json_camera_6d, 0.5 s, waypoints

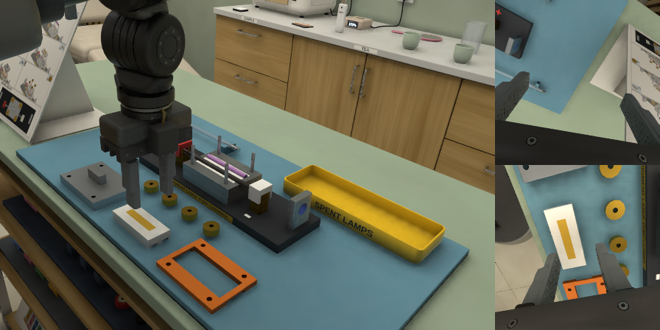R -136 37 614, -7 87 48, 70 -30 65, 44. L -270 -261 779, -7 88 48, -87 -29 40, 110. Camera 1258, 7 -88 -48
{"right": {"position": [-0.136, 0.037, 0.614], "rotation": [-0.712, -0.382, 0.590, 0.699, -0.299, 0.650], "gripper": 0.044}, "left": {"position": [-0.270, -0.261, 0.779], "rotation": [-0.491, 0.386, -0.781, -0.869, -0.287, 0.404], "gripper": 0.110}}

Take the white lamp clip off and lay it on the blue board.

{"right": {"position": [-0.009, -0.005, 0.624], "rotation": [-0.711, -0.381, 0.591, 0.699, -0.298, 0.650], "gripper": 0.044}, "left": {"position": [-0.270, -0.261, 0.778], "rotation": [-0.491, 0.387, -0.781, -0.868, -0.287, 0.404], "gripper": 0.110}}
